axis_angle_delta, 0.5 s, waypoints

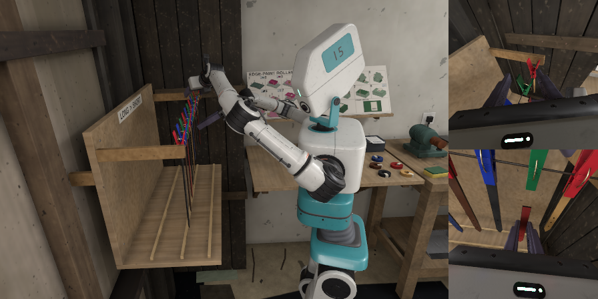R 623 -161 1230, 81 29 -50, 34 -94 0, 17. L 642 -160 1387, 65 -60 -47, -68 -74 0, 64. Base. Camera 67 1027 1658, 32 -86 -39, -94 -33 -5

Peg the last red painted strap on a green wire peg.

right position: 0.0 0.0 1.0; gripper: 0.0
left position: 0.4 0.2 0.0; gripper: 2.4
base: 0.0 0.0 0.0
